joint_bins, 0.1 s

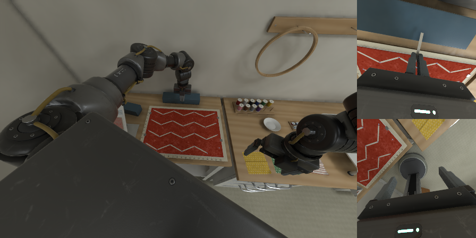R joints 107 24 -93 141 -80 12 -152, 355 -154 1108, 0 0 -100, 0 -100 0, 110. L joints 81 25 -107 53 -68 6 145, 631 331 889, 0 0 -100, 43 -90 0, 6. Torso joints 836. Base. Head 32 56. Camera 111 38 1520, 47 30 -83, 53 -85 0

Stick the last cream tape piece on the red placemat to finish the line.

128 128 128 128 128 128 128 255 131 128 127 150 128 122 134 9 128 128 128 128 128 128
